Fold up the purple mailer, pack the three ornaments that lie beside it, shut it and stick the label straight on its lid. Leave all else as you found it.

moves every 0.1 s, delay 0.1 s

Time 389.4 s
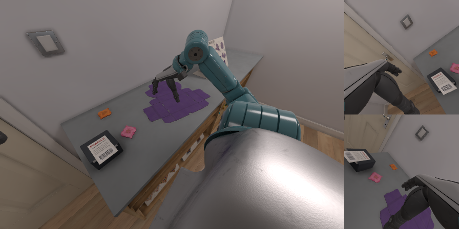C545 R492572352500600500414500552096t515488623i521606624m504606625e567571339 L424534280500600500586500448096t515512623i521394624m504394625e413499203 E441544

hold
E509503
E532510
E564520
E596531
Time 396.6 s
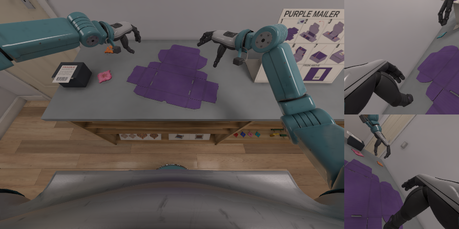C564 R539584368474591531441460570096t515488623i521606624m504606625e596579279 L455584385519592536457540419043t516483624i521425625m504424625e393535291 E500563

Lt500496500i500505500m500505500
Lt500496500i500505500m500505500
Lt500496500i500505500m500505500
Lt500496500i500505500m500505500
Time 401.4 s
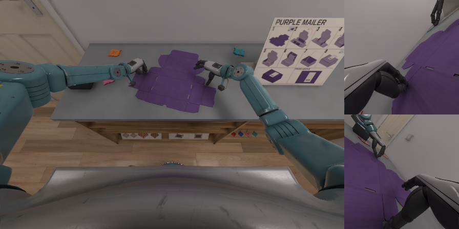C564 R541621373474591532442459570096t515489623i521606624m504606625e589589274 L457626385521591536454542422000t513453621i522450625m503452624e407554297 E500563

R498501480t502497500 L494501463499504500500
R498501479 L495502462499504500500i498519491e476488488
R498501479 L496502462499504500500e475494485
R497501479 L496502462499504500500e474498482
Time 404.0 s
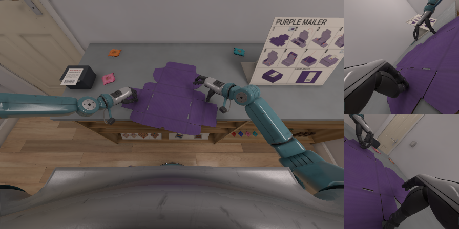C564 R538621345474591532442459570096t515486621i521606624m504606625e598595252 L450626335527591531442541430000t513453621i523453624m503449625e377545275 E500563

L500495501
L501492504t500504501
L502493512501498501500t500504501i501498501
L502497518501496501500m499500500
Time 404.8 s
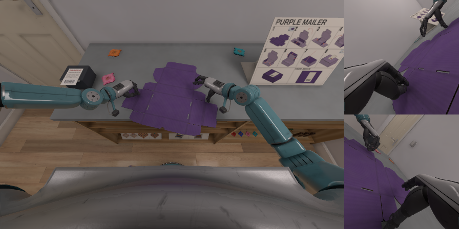C564 R538621345474591532442459570096t515484620i521606624m504606625e598595251 L451624345524591533447541426000t513457621i524449626m503449626e381543280 E500563

L502500521500495500500t501488495i498510496m500506497
L502500521500495500500t502481491i496514493m501508496
L502500521500495500500t501489496i499506498m501505498
L502501519500495500500t501498500i500497501m501501500
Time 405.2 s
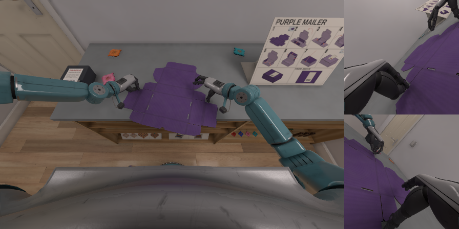C564 R538621345474591532442459570096t515484620i521606624m504606625e598595251 L452624354522591535453541422000t512454620i522457623m503450625e386543285 E500563

L501503515500496500500t500504502i501493503m500500501
L500506510501497500500t500504501i500495502
L500508505
L500507501t500502500
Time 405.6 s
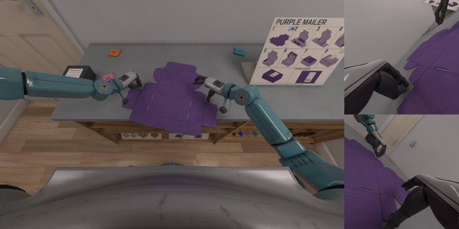C564 R538621345474591532442459570096t515484620i521606624m504606625e598595251 L452625360520591536457541420000t512456621i523451625m503449626e390544289 E500563

Rt499500500 Lm501501499
hold
Lt501493498i499506498m501503498
Lt503482493i498513494m501507496
Lt504475489i497517491m501510494
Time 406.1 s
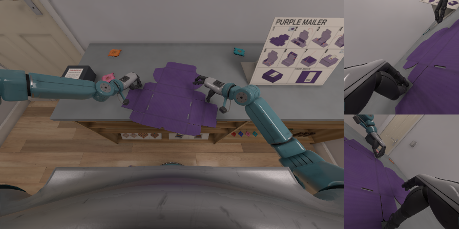C564 R538621345474591531442459570096t515484620i521606624m504606625e598595251 L452627360520591537457542420000t512457621i523451625m503450626e390545289 E500563

L500500495500501500500t504477489i495513493
R499501500 L500501488500502500500t504480490i497509495
L498501480500504500500i499512493
R498501500 L496500474499506500500t505483491i500514493m504512494
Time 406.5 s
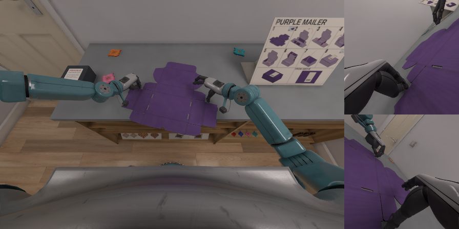C564 R538621345474591532442459570096t515484620i521606624m504606625e598595251 L452627357520591536456542420000t511450620i519457623m501449626e389545288 E500563

Rt501500500 L494500468499509500500t504489495i502509496m503510496
R498501500 L493501464500510500500t502497498i503503499m502507497
R498501500 L494501466500510500500t502504501i505498501m499506498
R497501500 L496501470500509500500t503506502i506496502m501505499
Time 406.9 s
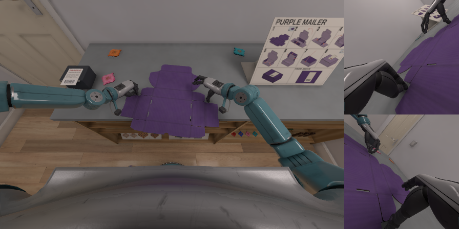C564 R537621345474591531442459570096t514484620i521606624m504606625e598595252 L451627347523591534449541425000t509451620i518457623m503447627e381545280 E500563

L497501481t501505501
L499501492499502500500t500504501
Rt502500500
hold
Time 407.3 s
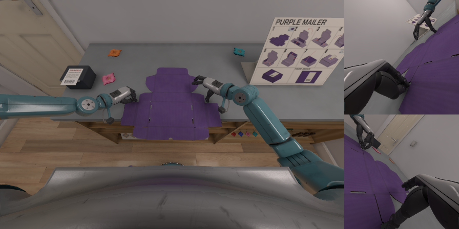C564 R537622345475591531441460570096t514483620i521606624m504606625e597596252 L449626336526591532441541430000t512455621i524454624m503449627e377546274 E500563

Li500497501m500500498
R501499501499501503500t502500501 L501498500
R504496503496503509500 L502488499500501500500
R507493505493506514500t502500500 L507480495500504501500
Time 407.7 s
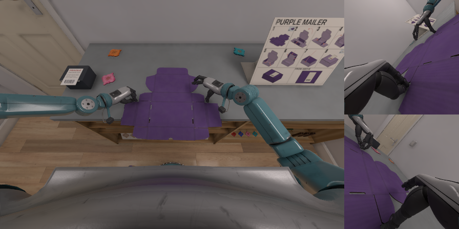C564 R537621346473591531442459571096t514483620i521606624m504606625e597596252 L449626336526591531441541430000t512455621i524453625m503449626e377545274 E500563

R508492505492507515500t501501501 L515485487499509503500
R509494506492506515500t500504502 L522493479498513504500
R508496508492506516500t499504503 L525497475498515504500
R507497509492506516500 L526498474498516505500i500498501
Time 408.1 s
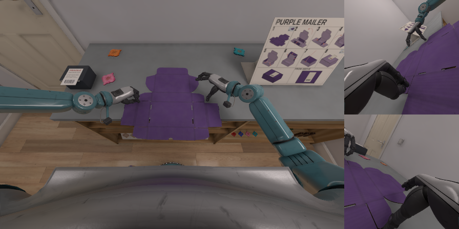C564 R540618348455586523459457581096t516486622i521606624m504606625e598595252 L456620329527593526430537439000t512455621i524453625m503449626e377540275 E500563

R506499510491506515500 L526499475498515505500
R507501511491507515500 L526499475498515504500
R506502510492507515500 L526499475497515504500i499500500
R505503510492506515500 L526499474497515505500
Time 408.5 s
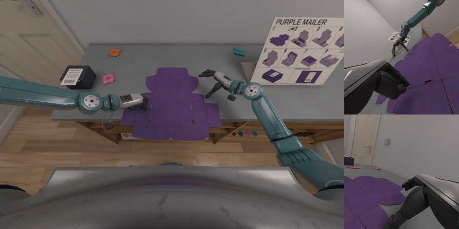C564 R542618352438577518477461589096t515488623i521606624m504606625e596596253 L467620318525595518416531455000t512455621i524451625m503449626e382534282 E500563

R505503511492506515500 L526499474498515505500
R506503512492507515500 L526499475498515504500
R506503511492507515500 L526499475498515504500
R505504511491506515500 L526499474498515505500
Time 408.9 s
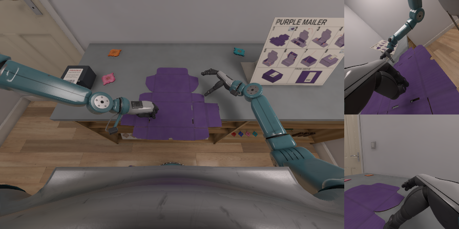C564 R543618356424563516493468595096t515487623i521606624m504606625e593597255 L478620307522597510406524474000t512456621i523451625m503449626e392528291 E500563

R505505511491506515500 L526499474498515505500i500501500
R505505511492506515500 L525499475497515504500
R504504511492507515500 L524502476497514504500
R504504511492507515500 L520506481498511503500
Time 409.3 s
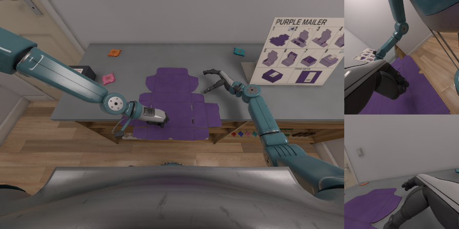C564 R545619360414549516506479598096t515487623i521606624m504606625e588598258 L487620297517598503402517492000t512456621i523452625m503449626e407523300 E500563

R505504511492507515500 L511512489499507502500
R504504509493505513500 L503516496
R501502505496503507500 L500515500m501502500
L500511501
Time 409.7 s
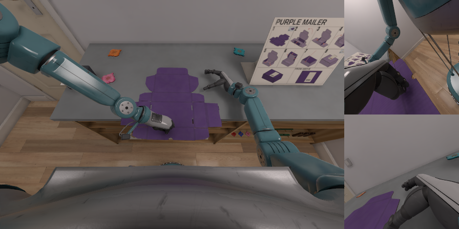C564 R546620365407532519518493598096t515487623i521606624m504606625e584599261 L492624292514599500401514503000t512456621i523452625m503449626e416525303 E500563

L500510501
L500511500m500501499
L500511500
R495501499 L500510500
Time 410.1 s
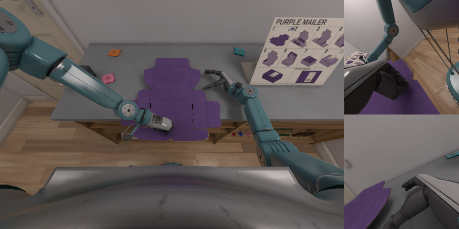C564 R546620365407530520519494598096t515487623i521606624m504606625e584599261 L492629292514599500401514503000t512457621i523452625m504449626e416530304 E500563

R480502498
R466503498
R461503497
R464503498
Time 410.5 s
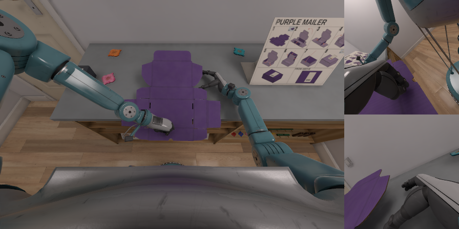C564 R537621365407530520519494598096t515487623i521606624m504606625e581600261 L492631292514599500401514502000t512457621i523452625m504449626e416532304 E500563

R470501499500500501500
R479498500499500504500
R490493500497500509500
R497492500497500511500 Li499500500
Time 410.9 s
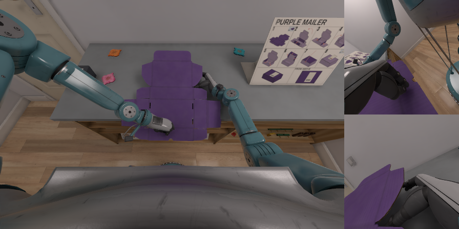C564 R526621364406527520519496598096t515487623i521606624m504606625e575602260 L492631292514599500401514502000t512457621i523452625m504449626e416532304 E500563

R500495500498500507500
hold
R500500500 Li500501500
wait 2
L500498501
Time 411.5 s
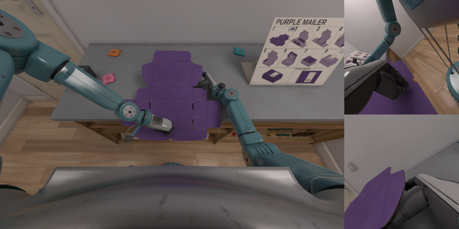C564 R525619364404519519519500598096t515487623i521606624m504606625e573602260 L492631292514599500401514502000t512457621i522452625m504449626e416532304 E500563

L500494501
L500485500e497488498
L500476500
L501473509499499502500
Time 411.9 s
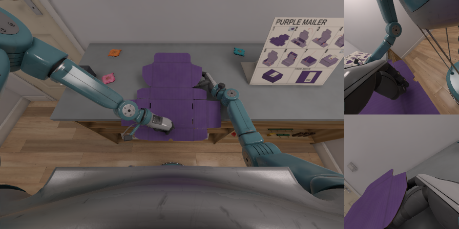C564 R525619364404519519519500598096t515488623i521606624m504606625e573602260 L492628292514599500401514502000t512457621i522452625m504449626e416529304 E500563

L503476520496497506500
Rt501500500 L506484533494495510500
L508490543492494512500e524485503
L508494547491493513500e519498504
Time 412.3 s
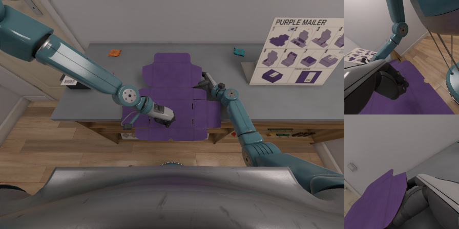C564 R525619364404519519519500598096t515487623i521606624m504606625e573602260 L493619300506600495400506498000t512457621i522452625m504449626e420518303 E500563

Rt500501500 L507495548492493514500e515509505
L505500538494494511500e512515505
R500500500 L503509525495496507500e510520505
L502514513497498504500e506520504
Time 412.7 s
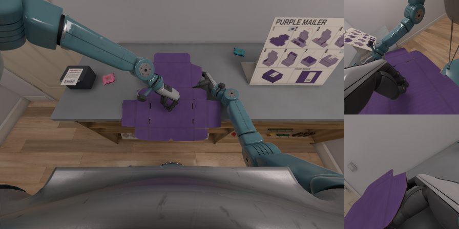C564 R525619364404519519519500598096t515488623i521606624m504606625e573602260 L495617318489598483401487489000t512457621i522452625m504449626e426520305 E500563

L501515504e499519502
L500513501e497515501
L499513499e499513501
Rt502500500 L499514499m500499501e497513500
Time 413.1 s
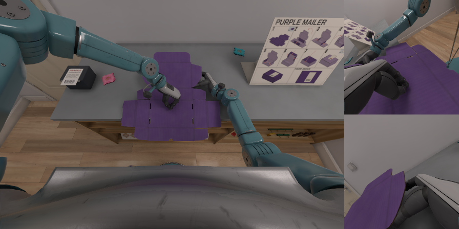C564 R525619364404519519519500598096t514488623i521606624m504606625e573602261 L496622321486597481402484488000t512457621i522452625m504451625e427528306 E500563

Rt504499499 L498514498e498513500
Rt505497499 L497515498m499497502e498514500
Rt506496498 L498516497t500501499e498515500
Rt506495498 L498513497e498512500
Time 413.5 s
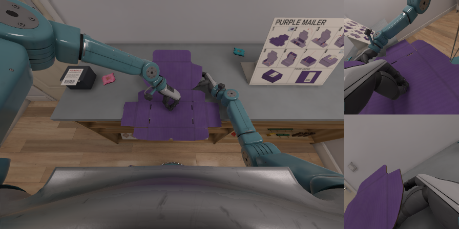C564 R525619364404519519519499598096t512488622i521606624m504606625e573602261 L496625322486597481402484488000t512458621i522452625m504452624e427532306 E500563

Rt506495498 Lm499496503
Rt506496499
Rt507497499 L496509498
Lm499495504
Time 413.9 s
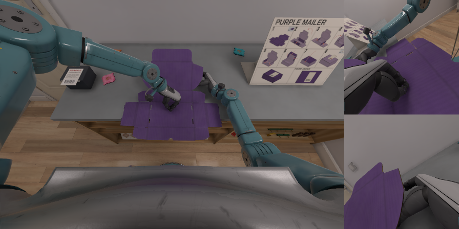C563 R525619364404519519519499598096t513486621i521606624m504606625e573602261 L497626322487597481402484487000t512459620i522453624m503453623e427533307 E500563

R500500500500500500500 Lt500501500
R499497499504497499500t506497499 Lm499494504
R496493498510493498500t506497499 Lt501501500
R495491497514490498500
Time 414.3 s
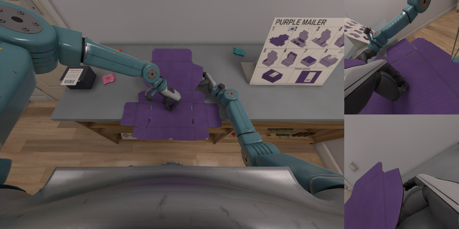C563 R525619364404519518518496598096t515487621i521606624m504606625e572602261 L496626322487597481402484487000t512460620i522454624m503453623e426534307 E500563

R495491497516490498500
R495491496516490497500t503496498
R494491496516490497500
R494491496515490497500t502496498 Lm498493504
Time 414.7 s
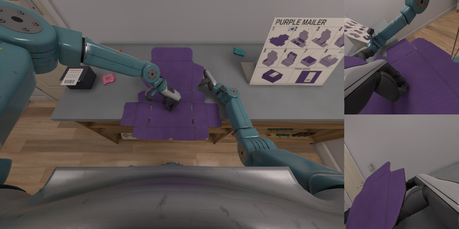C563 R523615362402520509504473596096t517487622i521606624m504606625e569601265 L497626322487597481402484487000t513460620i522454624m504453623e427533307 E500563

R494491496515490497500
R495491497515490497500t501497499
R495491497515490497500t501497499
R494491495514490497500 L495509497501500500500t501501500
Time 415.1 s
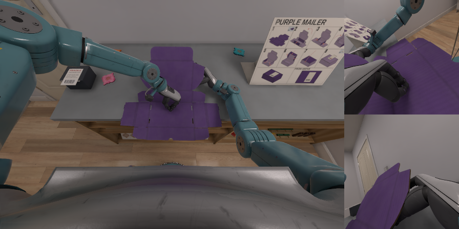C563 R521611360403522500489452587096t517486621i521606624m504606625e568597272 L496626322487597481402484487000t513460620i522454624m503453623e426534307 E500563

R494491492512489498500t501498499 L495509497503500499500
R494492490511488498500 L495509497503500499500e495504499
R494493489511488498500 L496509497503500499500e495505499
R493494489511489497500 L496510497505500499500e498502500
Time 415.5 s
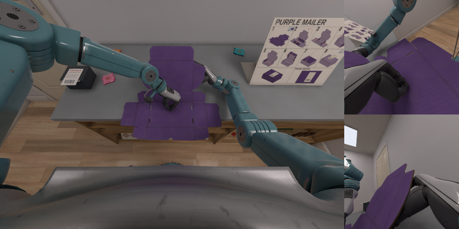C563 R519608357404525491477438575096t516486621i521606624m504606625e568592279 L496626322488598484402486486000t513460620i522454624m503453623e426532306 E500563

R493496488511490496500t502498499 L495510496507501499500e500496500
R493497487511491496500 L495510497507501499500t501500500e506492501
R493497487511491496500 L495510497507500499500m499494503e510488501
R494498489509493496500 L495511498507500499500e513488501
